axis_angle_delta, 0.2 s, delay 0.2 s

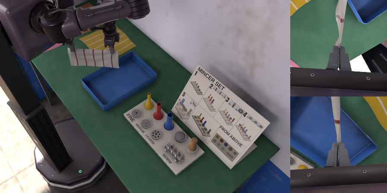R 377 -156 200, -2 -1 -100, 81 58 -3, 2. L 252 19 201, -2 -1 -100, -80 -59 3, 2. Base. Camera -347 -1009 1267, 45 39 -80, 64 -77 -1

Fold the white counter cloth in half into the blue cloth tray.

right position: 2.0 -3.5 -0.1; rotation: -0.31 0.35 0.88 11.7; gripper: 0.0
left position: -0.8 -6.0 0.0; rotation: -0.32 0.36 0.88 11.8; gripper: 0.0
base: 0.0 0.0 0.0
